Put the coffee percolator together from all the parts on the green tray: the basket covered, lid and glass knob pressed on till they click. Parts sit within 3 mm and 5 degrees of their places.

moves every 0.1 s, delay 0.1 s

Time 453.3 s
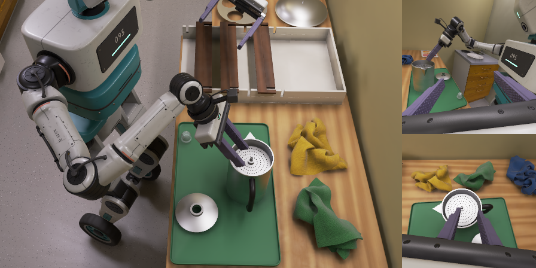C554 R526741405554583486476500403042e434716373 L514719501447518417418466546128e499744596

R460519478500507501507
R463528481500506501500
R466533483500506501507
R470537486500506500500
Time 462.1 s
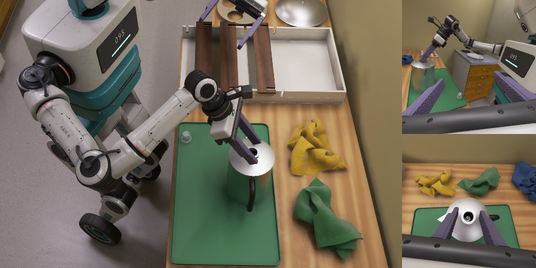C554 R537742410554583488479500402054e443715379 L514719500447518417418466546128e499745596

hold
R495491503
R488482508500499500503
R475483520500497501500
R464492532500494503500
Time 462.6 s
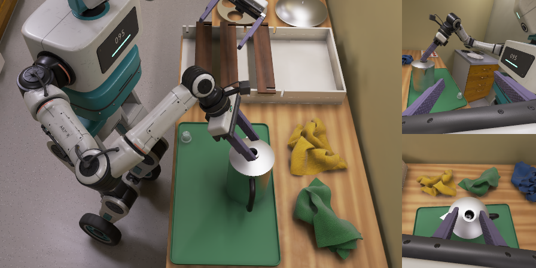C554 R534738412554583489480500402054e443713379 L514719500447518417418466546128e499745596

R460503536500493505500
R459513537500493505500
R460521537501493505500
R461526535501492505504
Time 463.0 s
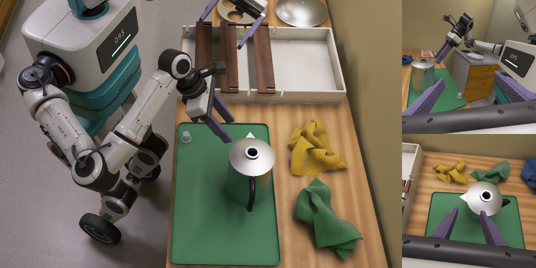C554 R518738427551586493489499401057e441713378 L514719500447518418418466546128e499745596

R462530534501492505500
R463532533500492505500
R465534532500492505500e504512505
R467535530501493505503
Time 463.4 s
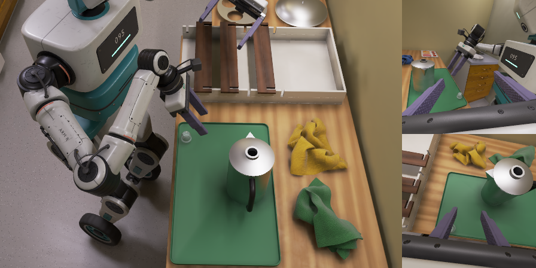C554 R501751441546589499501499400061e441718378 L514719500447518418418466546128e499745596

R472538525501493505500
R480539519501493504500
R490532511500495503500
R497521505500497502500
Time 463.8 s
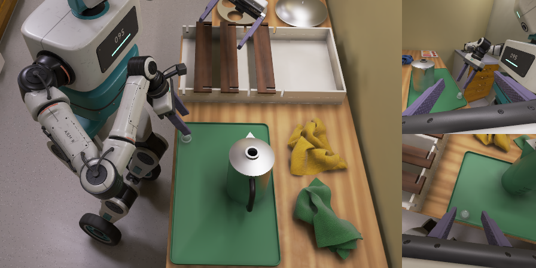C554 R490765452540591504510500401064e442726380 L514719500447518417418466546128e499744596

R500510501
hold
R500500500
hold
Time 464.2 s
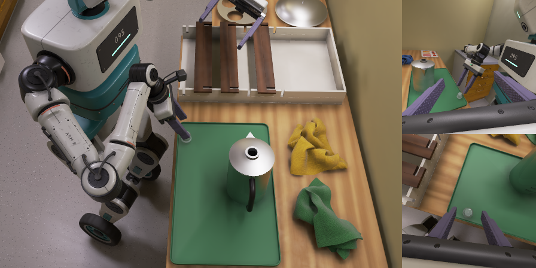C554 R488773454538592505514500401064e441729380 L514719500447518417418466546128e499744596

R500501500500500500494
R502507500
R503514501500500500483
R504521501
R505524501500500500480
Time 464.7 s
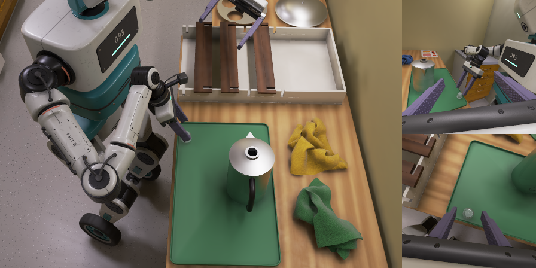C554 R489777454538592505514500401052e441731381 L514719500447518417418466546128e499744596

R505520501
R503513500
R501506500
R500502500
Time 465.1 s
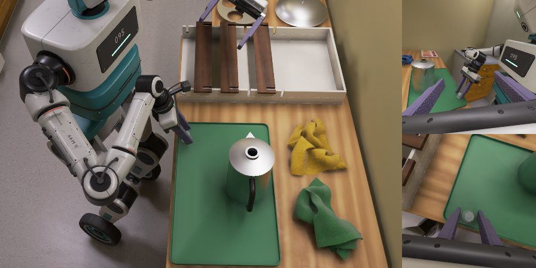C554 R491785454538592505514500401043e439736381 L514719500447518417418466546128e499744596

hold
R500500500500500500460
R500500500500500500460
R500500500500500500460
hold
R500500500500500500469
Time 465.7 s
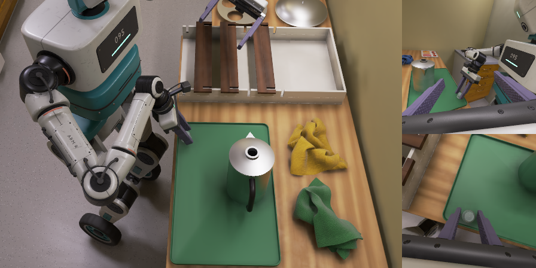C554 R491785454538592505514500401031e439736381 L514719500447518417418466546128e499744596

hold
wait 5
R501489499500501500500
R503477497500503500500
R509465492500504500500
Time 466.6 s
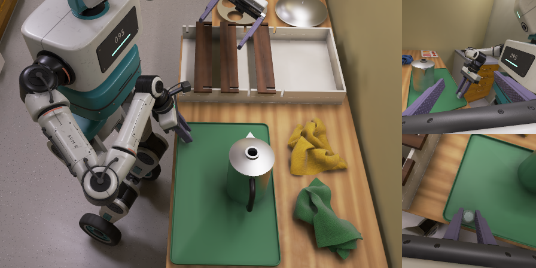C554 R491783454538592505514500401029e440735381 L514719500447518417418466546128e499744596

R515458485500505500500
R521456480500506500500
R525458476500507500500
R526459475500507500500
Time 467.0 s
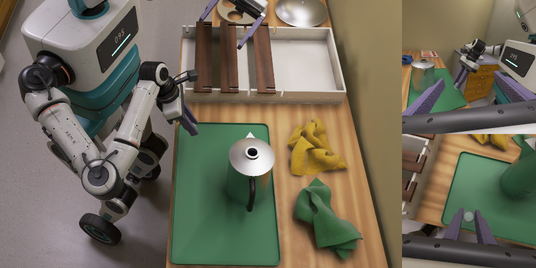C554 R497766448538592503506500400029e443726380 L514719500447518417418466546128e499744596

R525460475499506500500
R526461475499506500500e503467499
R528462474500506499500e500465499
R530465471500506499500e500472501
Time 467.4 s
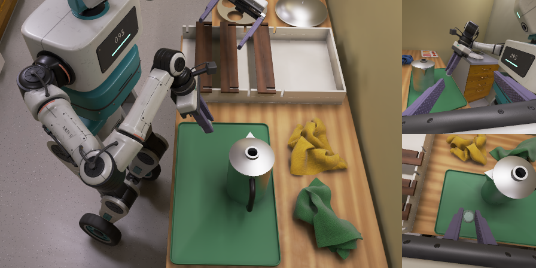C554 R508748437538593499496500400029e444714380 L514719500447518417418466546128e499745596

R532470469500506499500e504480505
R535477467500507499500
R536482466499507499500
R535490466499506499500
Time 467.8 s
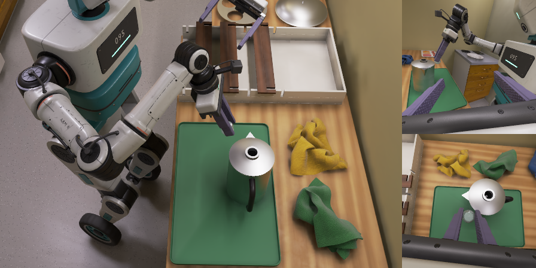C554 R522735424538593496487501401029e446704382 L514719500447518417418466546128e499745596

R532497469499505499500
R522505479
R511510490499501499500
R504508496
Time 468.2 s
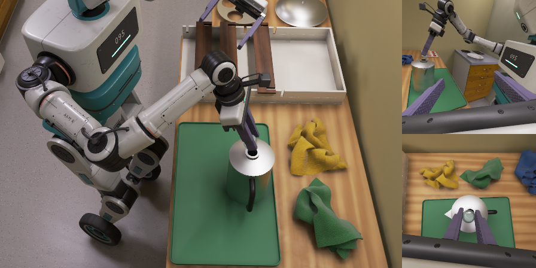C554 R535732412537593493480500402029e449702386 L514719500447518417418466546128e499745596

R501503499500501500500
hold
hold
R500506500
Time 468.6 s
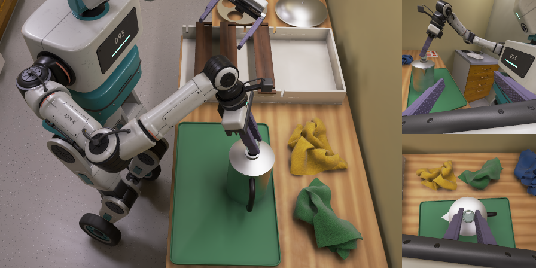C554 R536735410538592492479500402029e449703386 L514719500447518417418466546128e499745596

R501512499
R501515499
R501514500
R501512500
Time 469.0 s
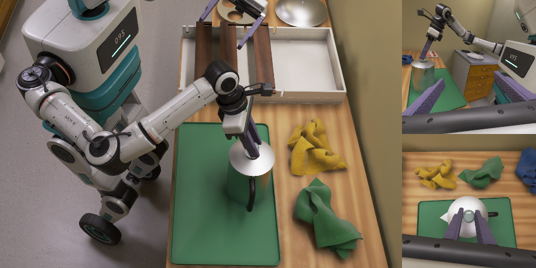C554 R537739410537592492479500402029e449705385 L514719500447518417418466546128e499745596

R502517499
hold
hold
hold
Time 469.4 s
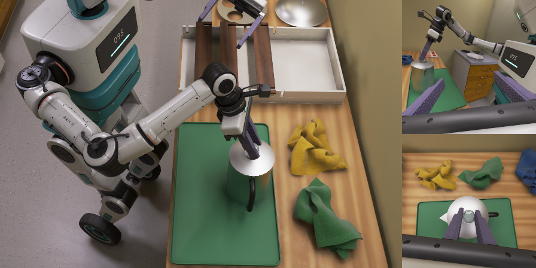C554 R537739410539592492479500402029e449706384 L514719501447518417418467546128e499745596

R501511500
R501506500
R500502500
R500498500
hold
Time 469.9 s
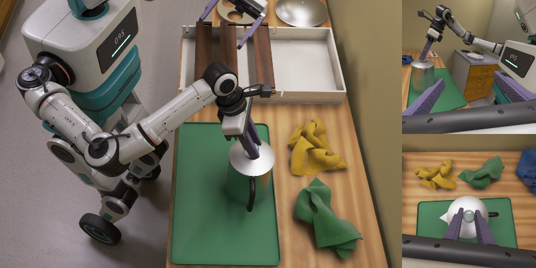C554 R537739410538592492479500402029e449706384 L514719500447518417418466546128e499745596

hold
hold
R500498500500500500521
hold
hold
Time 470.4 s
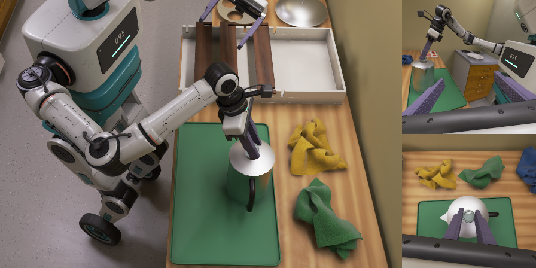C554 R537739410537592492479500402029e449706385 L514719500447518417418466546128e499745596

hold
hold
hold
R499496500500500500513
R498488501
